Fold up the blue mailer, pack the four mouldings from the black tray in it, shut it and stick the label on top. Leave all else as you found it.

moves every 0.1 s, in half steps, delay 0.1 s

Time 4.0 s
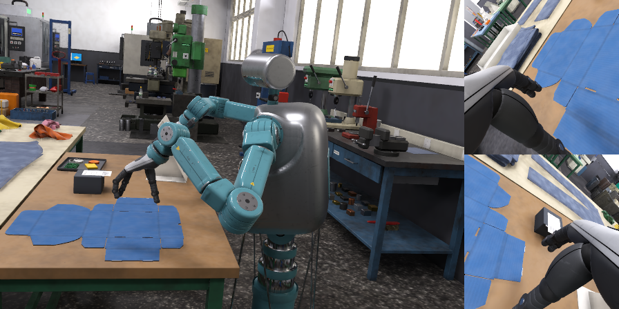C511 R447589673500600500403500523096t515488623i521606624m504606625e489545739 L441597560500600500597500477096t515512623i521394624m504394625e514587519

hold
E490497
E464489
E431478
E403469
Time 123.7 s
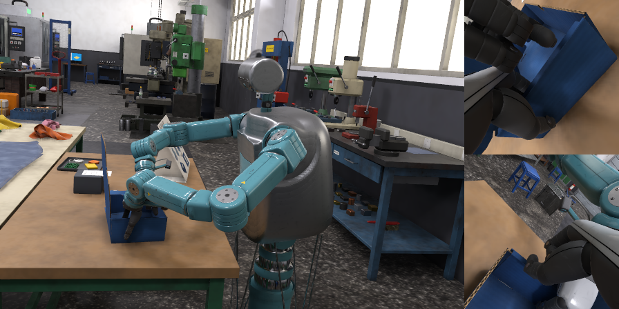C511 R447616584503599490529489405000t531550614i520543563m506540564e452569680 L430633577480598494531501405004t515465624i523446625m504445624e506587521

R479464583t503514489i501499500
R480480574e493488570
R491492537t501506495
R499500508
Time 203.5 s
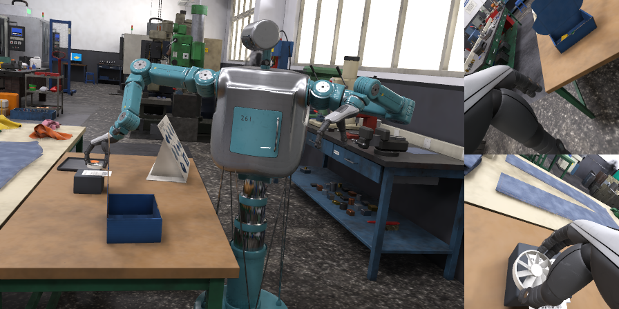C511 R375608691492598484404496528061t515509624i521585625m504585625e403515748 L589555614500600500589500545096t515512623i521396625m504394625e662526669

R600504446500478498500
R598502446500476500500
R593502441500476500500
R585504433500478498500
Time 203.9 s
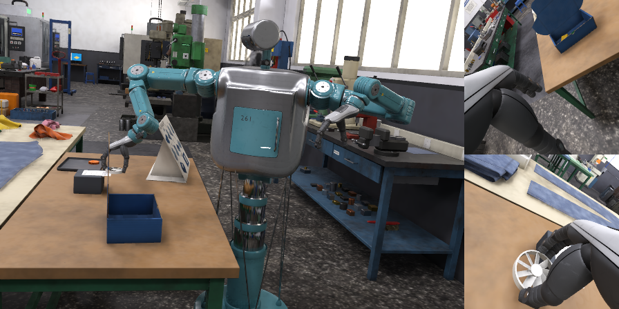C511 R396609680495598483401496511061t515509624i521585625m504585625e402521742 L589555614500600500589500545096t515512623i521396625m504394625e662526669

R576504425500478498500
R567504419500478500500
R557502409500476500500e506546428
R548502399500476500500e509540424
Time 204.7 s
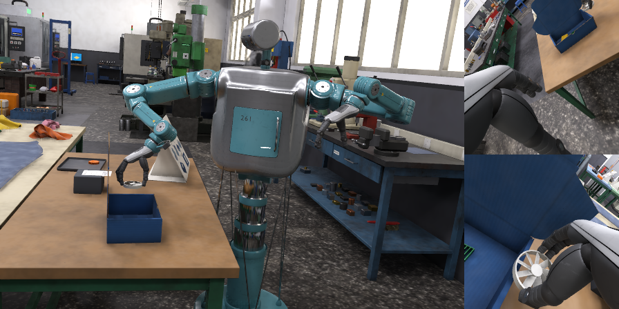C511 R421612642501598483403498478061t515509624i521585625m504585625e405541714 L589555614500600500589500545096t515512623i521396625m504394625e662526669

R525552425498482500500
R514570448498486500500
R507580475
R501580494e521532486
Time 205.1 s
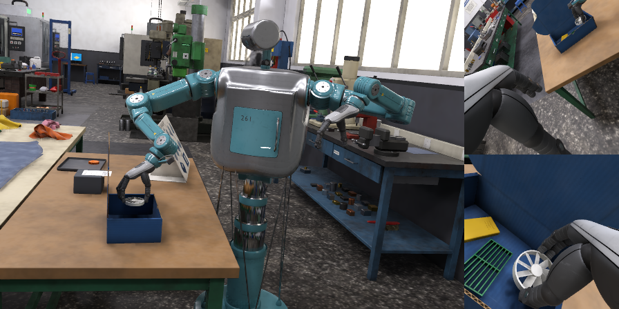C511 R426623627503599483406497466061t515509624i521585625m504585625e411549702 L589555614500600500589500545096t515512623i521396625m504394625e662526669

R500568502
R498546502
R500524502
R500508502
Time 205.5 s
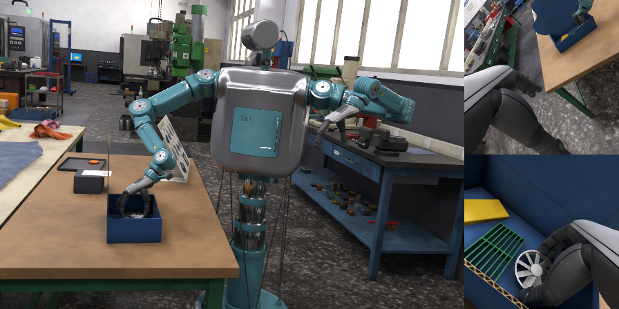C511 R426636627503598483406497466061t515509624i521585625m504585625e415555700 L589555614500600500589500545096t515512623i521396625m504394625e662526669

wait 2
Rt501510500i499494500m500496500
Rt500501500i500500501m500499500
Rt500499500i500501500m500501500
Rt500499500i500501500m500502500
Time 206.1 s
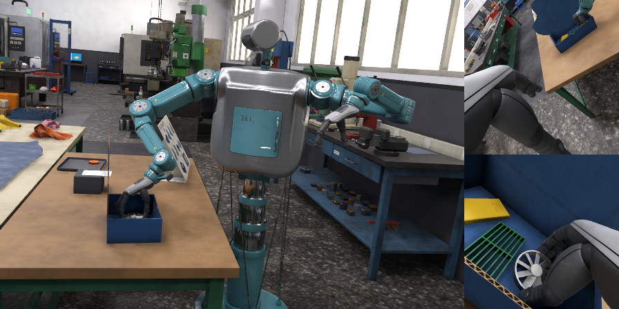C511 R426636627503598482406497466062t515508625i521586626m504585625e415555700 L589555614500600500589500545096t515512623i521396625m504394625e662526669

Rt500498500i500502500m500503500
Rt500497500i500503500m500503500
Rt500492500i500506500m500507500
Rt500492500i500504500m500508501
Rt500492499m500507500
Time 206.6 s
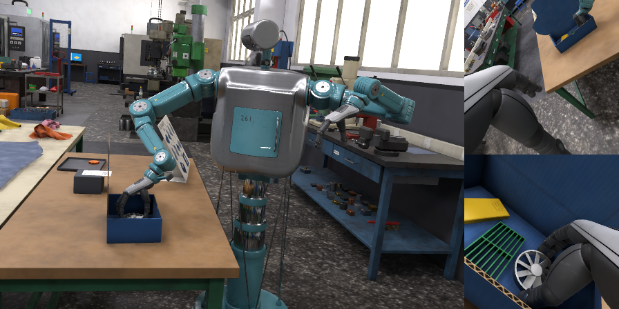C511 R426636627503598482406497466070t515505625i521591626m504590625e415555700 L589555614500600500589500545096t515512623i521396625m504394625e662526669

Rm500505500
R500478500t501500500
R498434500t501502500
R498404502m500498500
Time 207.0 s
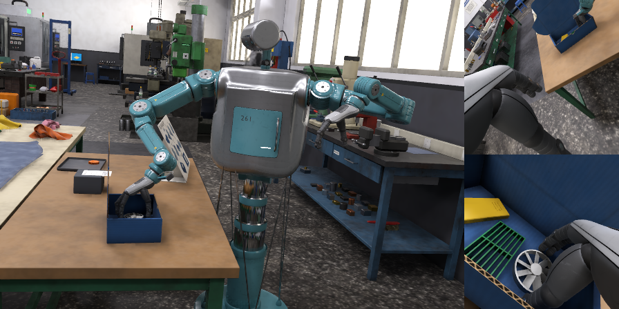C511 R426635627503598483406497466081t515498624i521593626m504596625e415555700 L589555614500600500589500545096t515512623i521396625m504394625e662526669

R496398509502500500500m500496500e471450515
R493414525504502501500t500505500i500497499m500495500e471452521
R486434548506504501500m500495500
R478458571506504501500t500503500i500501500m500499500
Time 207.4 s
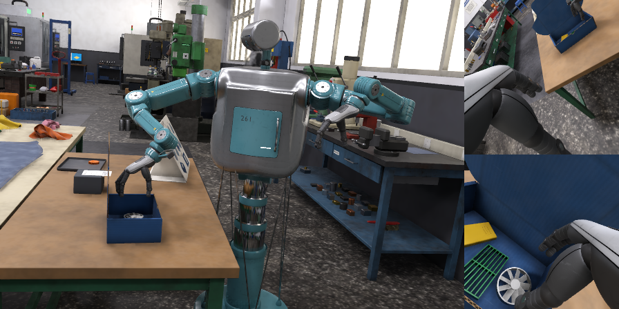C511 R425615630503599483406497467076t516501624i521592626m504593625e409545704 L589555614500600500589500545096t515512623i521396625m504394625e662526669

R469478588508506502500t500507500i500498500m500497500
R465494597510506502500t500501500i500498500
R462500599510506502500
R459502596510506502500
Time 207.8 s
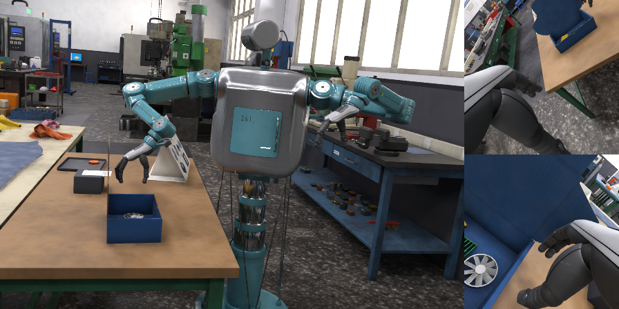C511 R419609647501599488405497470067t516507624i521589625m504590625e403538718 L589555614500600500589500545096t515512623i521396625m504394625e662526669

R455502595510508502500
R452502590508506502500
R444502587508506502500
R437502581510506502500
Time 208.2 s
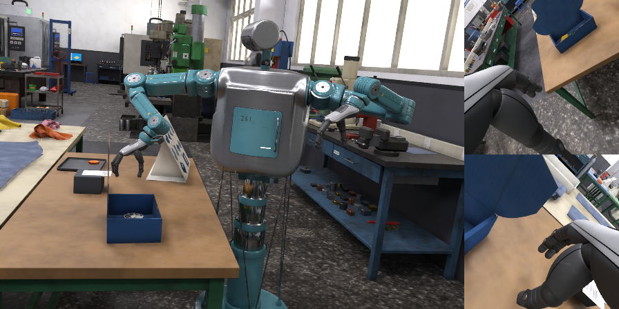C511 R409609668499600494403498474068t515506624i521589625m504589625e401529733 L589555614500600500589500545096t515512623i521396625m504394625e662526669

R432500576510506502500
R426500573510508502500
R421500570510508502500
R419498568508506502500
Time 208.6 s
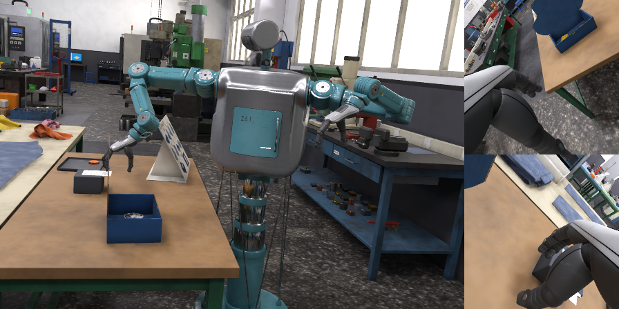C511 R395609685498600501402498479068t515506624i521589625m504589625e403518745 L589555614500600500589500545096t515512623i521396625m504394625e662526669

R417498567507506504500e513470535
R417498567507506504500e513476529
R417498567508506502500e511480525
R419498568510506502500
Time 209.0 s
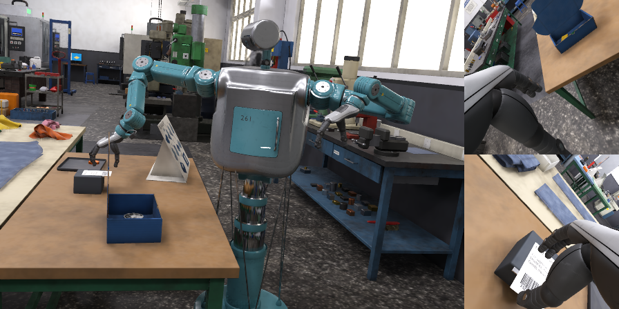C511 R380609697496600506402498483068t515506624i521589625m504589625e405511753 L589555614500600500589500545096t515512623i521396625m504394625e662526669

R419498568509508504500
R419500568509508504500
R417498567508506502500
R437498553506504501500
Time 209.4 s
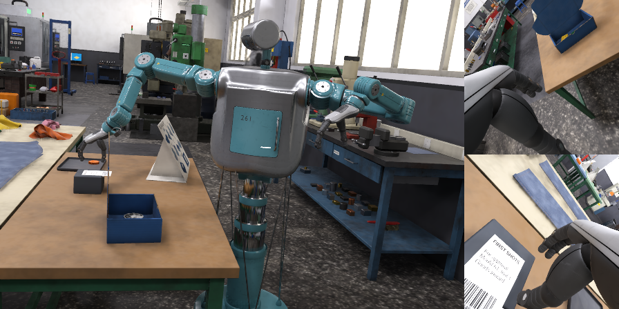C511 R360609714495599514401497488068t515506624i521589625m504589625e407508756 L589555614500600500589500545096t515512623i521396625m504394625e662526670

R468498526
hold
hold
hold
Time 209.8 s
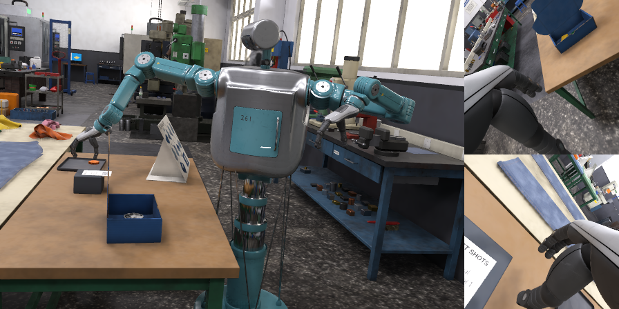C511 R352608721495599517401497490068t515506624i521589625m504589625e407507755 L589555614500600500589500545096t515512623i521396625m504394625e662526670

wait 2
R500502498
hold
R500500498
hold
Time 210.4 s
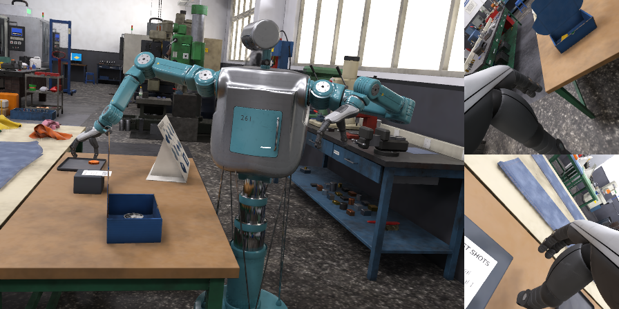C511 R352609721495598517401497490068t515506624i521589625m504589625e407508755 L589555614500600500589500545096t515512623i521396625m504394625e662526670

hold
B499500500
B495498500
B487494500
B477489500
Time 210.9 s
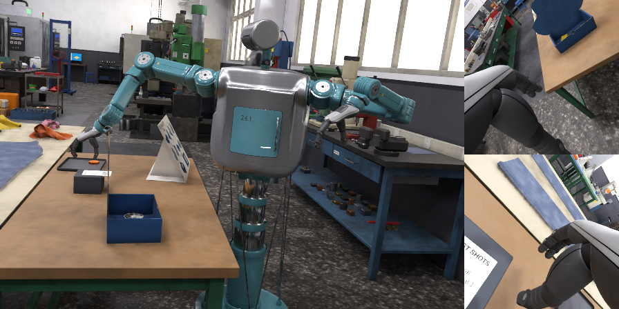C511 R352608721495598517401497490068t515506624i521589625m504589625e407507756 L589555615500600500589500545096t515512623i521396625m504394625e662526670

B468485500
B460482500
B453479500
B448476499
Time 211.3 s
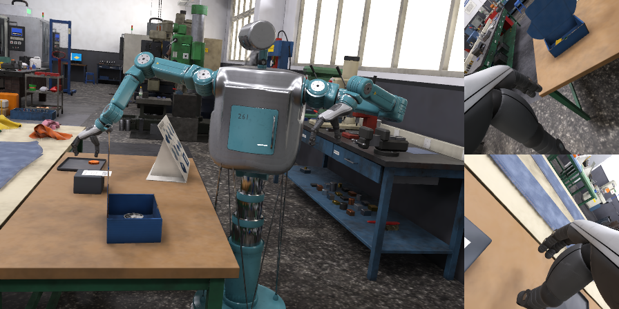C511 R349609736495598517401497490068t515506624i521589625m504589625e404507770 L586555629500600500589500545096t515512623i521396625m504394625e659526684

B444474499
B441473500
B439472500
B439472500
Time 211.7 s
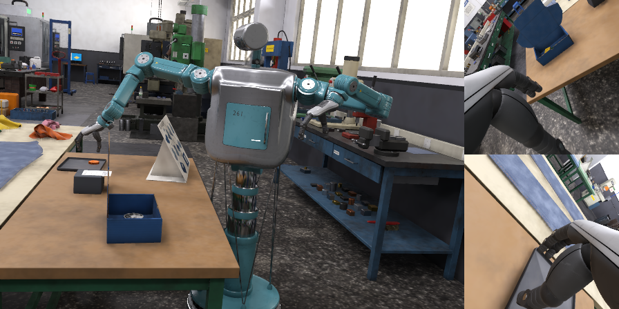C511 R343609762495598517401497490068t515506624i521589625m504589625e398507797 L580555655500600500589500545096t515512623i521396625m504394625e654526710

B441473500
B445475500
B449477499
B455479499
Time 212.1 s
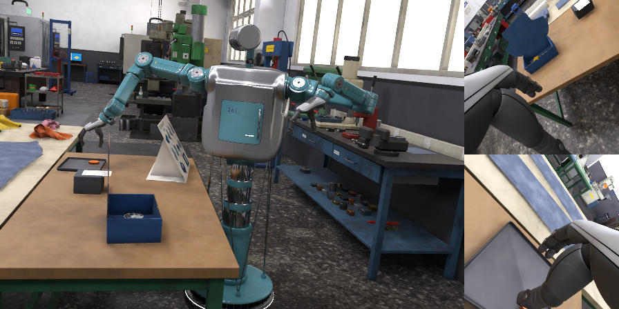C511 R338609791495599516401497490068t515506624i521589625m504589625e393507825 L574555684500600499589500545096t515512623i521396625m504394625e648526738

B462482500
B470486500
B478490500
B488495500
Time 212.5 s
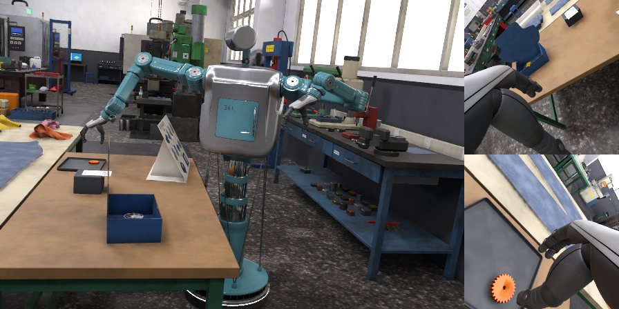C511 R334609810495599516401497490068t515506624i521589625m504589625e389507844 L570555703500600499589500545096t515512623i521396625m504394625e644526757

hold
hold
hold
hold
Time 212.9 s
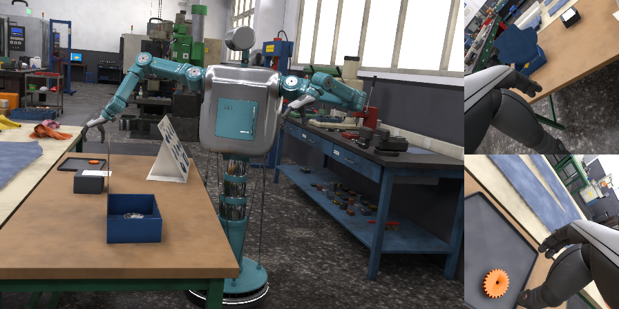C511 R333609812495598517401497490068t515506624i521589625m504589625e388507847 L570555705500600500589500545096t515512623i521396625m504394625e644526760

hold
hold
hold
hold
